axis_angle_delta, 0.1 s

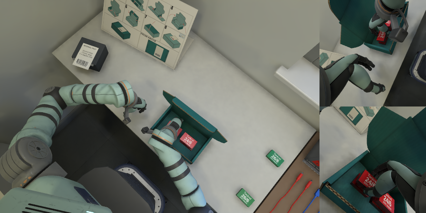R 457 48 53, 0 -1 -100, 100 7 0, 33, tips 11 16 104, 17 61 106, 3 62 105. L 380 199 127, -40 14 -91, -85 31 42, 54, tips 13 -6 105, 18 -73 106, 3 -73 105. Base. Camera 262 -49 1058, 21 19 -96, 69 -73 1

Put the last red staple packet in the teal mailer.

right position: 0.1 -0.1 -1.8; rotation: 0.99 0.06 0.15 0.3; gripper: 1.8; thumb: 0.2 1.4 -0.3; index: 0.0 -0.9 -0.2; middle: 0.0 -0.5 -0.2
left position: 0.0 0.0 0.0; gripper: 5.4; thumb: 0.0 0.0 0.0; index: 0.0 0.0 0.0; middle: 0.0 0.0 0.0
base: 0.0 0.0 0.0
